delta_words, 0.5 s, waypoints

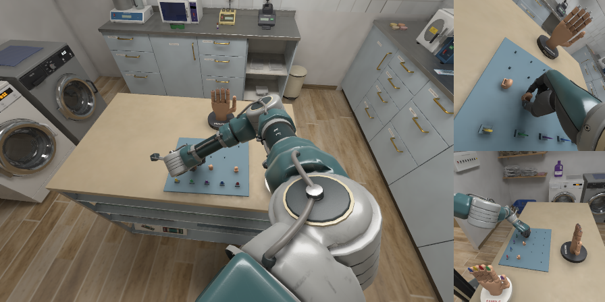R -146 691 431, 2 100 2, 26 -2 97, 4, tips 15 34 124, 16 63 125, 7 44 69, -10 40 61, -21 39 55. Base. Camera 717, 0 80 60, 100 0 0

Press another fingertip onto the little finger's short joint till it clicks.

R right 5 up 36 away 22 close 4t504529487i504471486m500500496r500500497l500501497 B500500500
